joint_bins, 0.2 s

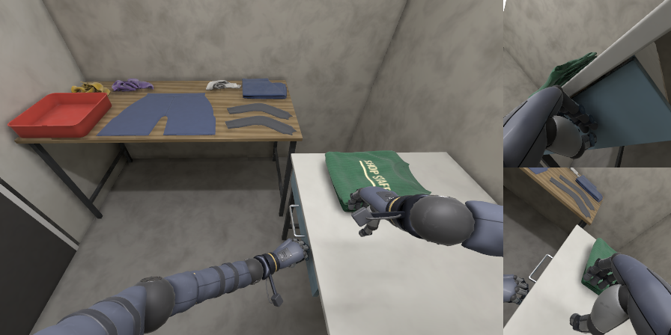R joints 104 77 -123 141 35 -63 80, 424 -266 1023, 7 0 -100, 100 0 7, 56, tips 15 12 124, 21 82 126, 4 82 125, -13 82 121, -28 85 109. L joints 32 -1 -88 43 32 24 8, 453 -190 721, 28 -58 -77, -34 69 -64, 2, tips 12 -33 124, 22 -48 125, 4 -53 126, -13 -56 123, -29 -58 110. Torso joints 781. Base. Head 0 45. Camera 131 0 1495, 71 0 -71, 0 -100 0

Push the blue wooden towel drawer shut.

128 128 128 128 128 128 128 148 128 128 128 128 128 128 128 128 128 128 128 128 128 128 128 127 142 129 144 127 125 126 243 129 154 125 129 103 125 128 101 126 128 103 127 130 106 124 128 128 128 128 128 128
